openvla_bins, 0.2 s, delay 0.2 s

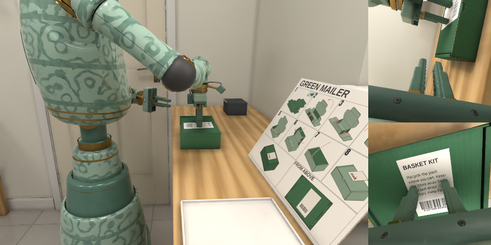R 58 -1 932, 1 96 29, 3 29 -96, 40. L -75 -88 1074, 91 20 -37, -9 95 29, 13. Base. Camera 346, 0 -96 -29

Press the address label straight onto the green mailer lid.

113 123 126 128 128 128 94 128 128 128 128 128 128 31 128 128 128
